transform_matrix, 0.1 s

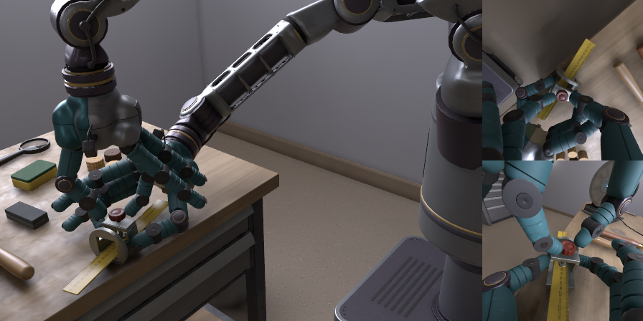R 446 828 838, -25 91 -34, 92 33 20, 56, tips 0 -43 222, 37 125 232, 0 41 225, -37 125 232. L 447 828 904, -1 0 -100, 65 76 0, 31, tips 0 31 231, 37 -159 211, 0 -29 234, -37 -164 207. Camera -296 1253 1423, 61 -64 -47, -74 -67 -5
right matrix: -0.293 0.922 -0.254 0.446 0.262 0.333 0.906 0.828 0.920 0.199 -0.339 0.838; gripper: 0.056; thumb: 0.000 -0.043 0.222; index: 0.037 0.125 0.232; middle: 0.000 0.041 0.225; ring: -0.037 0.125 0.232
left matrix: -0.759 0.651 -0.005 0.447 0.651 0.759 0.003 0.828 0.006 -0.001 -1.000 0.904; gripper: 0.031; thumb: 0.000 0.031 0.231; index: 0.037 -0.159 0.211; middle: 0.000 -0.029 0.234; ring: -0.037 -0.164 0.207

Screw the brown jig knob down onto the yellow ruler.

right matrix: -0.297 0.920 -0.254 0.446 0.261 0.334 0.906 0.828 0.919 0.202 -0.340 0.838; gripper: 0.041; thumb: 0.000 -0.033 0.218; middle: 0.000 0.027 0.221; ring: -0.037 0.126 0.232
left matrix: -0.535 0.845 -0.005 0.447 0.845 0.535 0.004 0.828 0.006 -0.002 -1.000 0.904; gripper: 0.017; thumb: 0.000 0.025 0.229; index: 0.037 -0.156 0.214; middle: 0.000 -0.018 0.230; ring: -0.037 -0.155 0.215
